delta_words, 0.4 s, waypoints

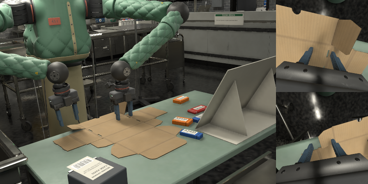R -318 454 1179, 8 99 6, 78 -10 62, 60. L -94 489 1287, 0 100 0, 79 0 62, 59. Base. Camera 504, -2 28 96, 100 6 0

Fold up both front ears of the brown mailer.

R left 5 down 1 away 5 tipaway 0 L left 4 down 4 near 4 tipaway 0 open 1 B500500500
